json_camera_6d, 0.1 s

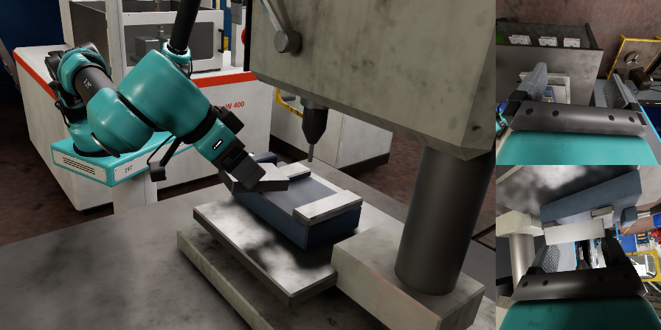R -8 1 697, 61 57 55, -37 -40 84, 70. L 18 -379 1114, -5 90 43, 88 -17 44, 94. Camera 520, 5 -90 -43
{"right": {"position": [-0.008, 0.001, 0.697], "rotation": [-0.699, 0.714, 0.034, -0.371, -0.402, 0.837], "gripper": 0.070}, "left": {"position": [0.018, -0.379, 1.114], "rotation": [-0.472, -0.399, 0.787, 0.881, -0.166, 0.444], "gripper": 0.094}}

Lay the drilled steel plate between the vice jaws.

{"right": {"position": [0.016, 0.006, 0.700], "rotation": [-0.687, 0.727, 0.013, -0.371, -0.366, 0.853], "gripper": 0.060}, "left": {"position": [0.018, -0.379, 1.114], "rotation": [-0.472, -0.399, 0.787, 0.881, -0.165, 0.444], "gripper": 0.094}}
